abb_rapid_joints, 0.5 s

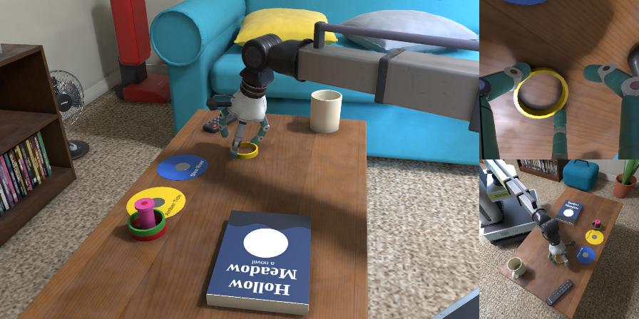R joints 70 135 145 0 -71 60, 321 -754 24, 11 -31 -94, -66 -74 17, 71, tips 0 -45 147, 35 20 146, -39 24 147. Torso joints 197. Camera 784 66 497, -43 -76 -49, -86 51 -3
MoveAbsJ [70.2,134.6,145.4,-0.1,-70.6,60.2], vmax, fine, tool0;
g_MoveTo 71.1;
Set_thumb [0.0,-45.2,146.8];
Set_index [34.7,20.0,146.2];
Set_middle [-38.6,24.0,146.8];
Set_torso [196.6];

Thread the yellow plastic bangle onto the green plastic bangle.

g_MoveTo 69.9;
Set_thumb [0.0,-42.9,146.6];
Set_index [36.7,21.0,146.2];
Set_middle [-37.3,20.1,146.5];
Set_torso [242.1];
